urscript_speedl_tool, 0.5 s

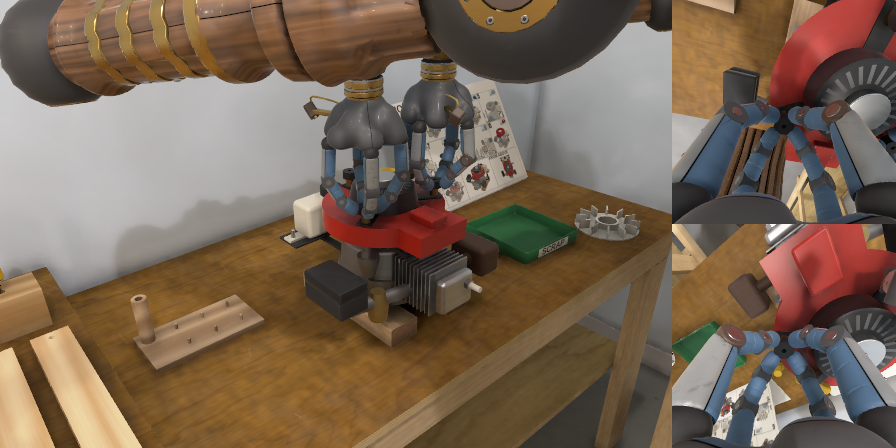R 163 392 952, 0 100 0, -79 0 62, 22, tips 0 -21 178, 21 0 178, -1 21 178, -21 0 178. L 34 392 849, 0 100 0, -12 0 99, 23, tips 0 21 178, 21 0 178, 0 -21 178, -21 0 178. Base. Camera 1373, -2 45 89, 100 4 0

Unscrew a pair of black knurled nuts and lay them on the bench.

speedl(in_tool([0.001, -0.001, -0.002, 0.00, 0.00, -1.74]), a=5) # right
rq_move(249) # right
set_thumb([0.000, 0.032, -0.021]) # right
set_index([-0.041, -0.001, -0.035]) # right
set_middle([0.001, -0.041, -0.035]) # right
set_ring([0.041, 0.001, -0.034]) # right
speedl(in_tool([0.001, 0.001, 0.001, -0.01, -0.01, -1.73]), a=5) # left
rq_move(249) # left
set_thumb([0.000, -0.032, -0.022]) # left
set_index([-0.042, -0.001, -0.034]) # left
set_middle([0.000, 0.042, -0.033]) # left
set_ring([0.044, 0.000, -0.033]) # left
set_base([0.000, 0.000, 0.000])
